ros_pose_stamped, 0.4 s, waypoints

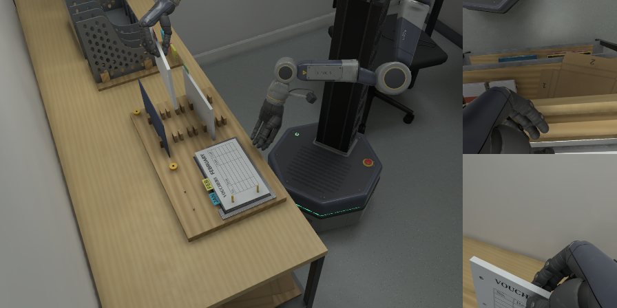R 599 -340 1111, 34 34 -88, 83 -54 11, 3, tips 16 36 124, 20 55 125, 4 54 125, -13 52 121, -27 51 109. L 531 -49 827, 90 -2 -43, 43 8 90, 18, tips 15 -30 125, 21 -63 125, 4 -63 125, -13 -63 122, -27 -66 110. Base. Camera 1349 390 1843, -54 -37 -75, -53 85 -3
right_pose: {position: {x: 0.5989, y: -0.3404, z: 1.1113}, orientation: {x: -0.845, y: -0.472, z: -0.240, w: 0.070}}
right_gripper: {position: 0.0035}
right_thumb: {thumb_x: 0.0157, thumb_y: 0.0361, thumb_z: 0.1239}
right_index: {index_x: 0.0203, index_y: 0.0553, index_z: 0.1255}
right_middle: {middle_x: 0.0039, middle_y: 0.0539, middle_z: 0.1249}
right_ring: {ring_x: -0.0127, ring_y: 0.0523, ring_z: 0.1208}
right_little: {little_x: -0.0272, little_y: 0.0510, little_z: 0.1089}
left_pose: {position: {x: 0.5312, y: -0.0493, z: 0.8270}, orientation: {x: 0.579, y: 0.615, z: 0.356, w: 0.399}}
left_gripper: {position: 0.0177}
left_thumb: {thumb_x: 0.0147, thumb_y: -0.0302, thumb_z: 0.1250}
left_index: {index_x: 0.0211, index_y: -0.0629, index_z: 0.1250}
left_middle: {middle_x: 0.0042, middle_y: -0.0629, middle_z: 0.1253}
left_ring: {ring_x: -0.0127, ring_y: -0.0632, ring_z: 0.1219}
left_little: {little_x: -0.0274, little_y: -0.0657, little_z: 0.1095}
base: {forward: 0.0000, left: 0.0000, turn_left: 0.000}

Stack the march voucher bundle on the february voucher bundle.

right_pose: {position: {x: 0.6028, y: -0.3323, z: 1.1096}, orientation: {x: -0.843, y: -0.468, z: -0.247, w: 0.100}}
right_gripper: {position: 0.0000}
right_thumb: {thumb_x: 0.0147, thumb_y: 0.0571, thumb_z: 0.1159}
right_index: {index_x: 0.0199, index_y: 0.0432, index_z: 0.1205}
right_middle: {middle_x: 0.0043, middle_y: 0.0486, middle_z: 0.1222}
right_ring: {ring_x: -0.0116, ring_y: 0.0513, ring_z: 0.1208}
right_little: {little_x: -0.0269, little_y: 0.0505, little_z: 0.1087}
left_pose: {position: {x: 0.5183, y: -0.0419, z: 0.8417}, orientation: {x: 0.578, y: 0.607, z: 0.362, w: 0.407}}
left_gripper: {position: 0.0223}
left_thumb: {thumb_x: 0.0147, thumb_y: -0.0272, thumb_z: 0.1240}
left_index: {index_x: 0.0211, index_y: -0.0669, index_z: 0.1250}
left_middle: {middle_x: 0.0041, middle_y: -0.0669, middle_z: 0.1253}
left_ring: {ring_x: -0.0127, ring_y: -0.0672, ring_z: 0.1219}
left_little: {little_x: -0.0274, little_y: -0.0687, little_z: 0.1095}
base: {forward: 0.0001, left: 0.0001, turn_left: 0.000}
